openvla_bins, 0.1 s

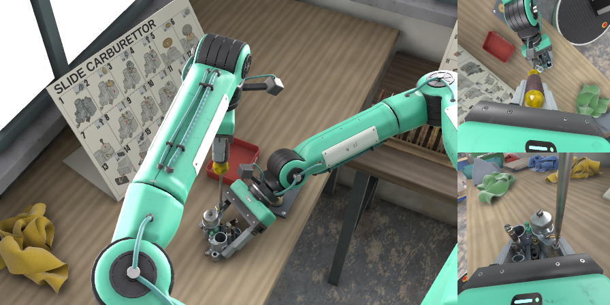R -26 179 1206, -72 70 3, -58 -61 54, 75. L -19 -10 1057, -4 65 76, -1 76 -65, 31. Base. Camera 1053, -1 -65 -76

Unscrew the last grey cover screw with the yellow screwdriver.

128 128 128 128 128 128 152 128 128 128 128 101 97 0 128 128 128
